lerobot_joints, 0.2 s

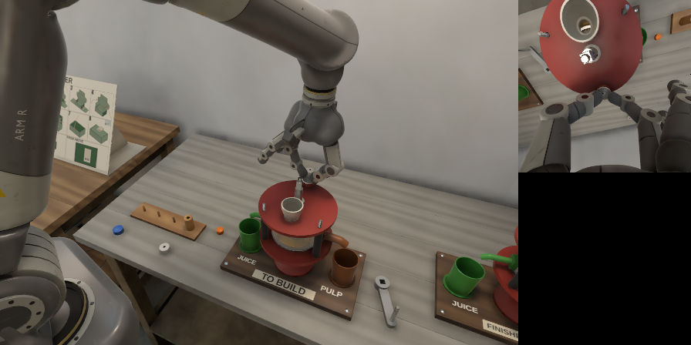R joints 14 20 -3 98 -17 73 -126, 577 -141 234, 1 3 -100, 4 100 3, 8, tips 0 -16 172, 30 110 168, 0 16 175, -30 111 167. Torso joints 704. Base. Camera 98 -404 658, 60 51 -61, 63 -77 -3
{"j1.pos": 14.1, "j2.pos": 19.9, "j3.pos": -2.8, "j4.pos": 98.0, "j5.pos": -16.9, "j6.pos": 72.9, "j7.pos": -126.0, "grip.pos": 5, "thumb_x.pos": 0.0, "thumb_y.pos": -15.7, "thumb_z.pos": 171.9, "index_x.pos": 30.3, "index_y.pos": 110.3, "index_z.pos": 167.9, "middle_x.pos": 0.0, "middle_y.pos": 15.5, "middle_z.pos": 175.1, "ring_x.pos": -30.3, "ring_y.pos": 111.0, "ring_z.pos": 167.3, "t1.pos": 703.9, "forward.pos": 0.0, "left.pos": 0.0, "turn_left.pos": 0.0}

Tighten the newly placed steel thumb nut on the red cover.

{"j1.pos": 14.1, "j2.pos": 20.2, "j3.pos": -2.8, "j4.pos": 98.1, "j5.pos": -16.9, "j6.pos": 73.0, "j7.pos": -126.2, "grip.pos": 25, "thumb_x.pos": 0.0, "thumb_y.pos": -33.7, "thumb_z.pos": 175.9, "index_x.pos": 30.3, "index_y.pos": 123.9, "index_z.pos": 157.8, "middle_x.pos": 0.0, "middle_y.pos": 30.5, "middle_z.pos": 178.1, "ring_x.pos": -30.3, "ring_y.pos": 124.0, "ring_z.pos": 157.3, "t1.pos": 703.5, "forward.pos": 0.1, "left.pos": 0.0, "turn_left.pos": 0.0}
